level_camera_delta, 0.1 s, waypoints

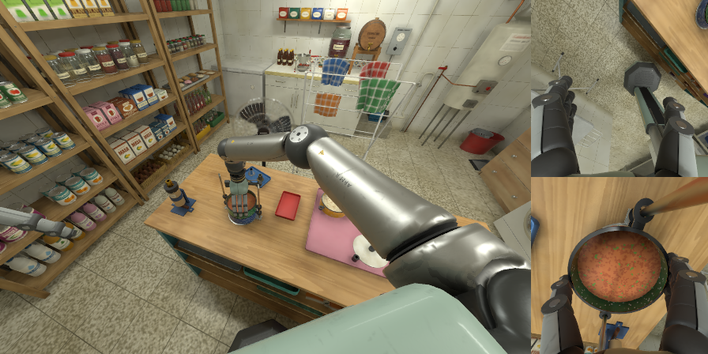R -108 655 498, 1 100 0, 3 0 -100, 126, tips 0 -79 143, 23 72 147, 0 77 145, -23 72 147. L -448 309 139, 0 100 0, 96 0 28, 126, tips 0 76 145, 23 -74 147, 0 -74 147, -23 -74 147. Base. Head -16 45. Camera 755, 0 71 70, 100 0 0

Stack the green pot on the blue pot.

R500498499501500501500t500499500i500501500m500501500r500501500 L501500500500500500500 B500500501 E504500
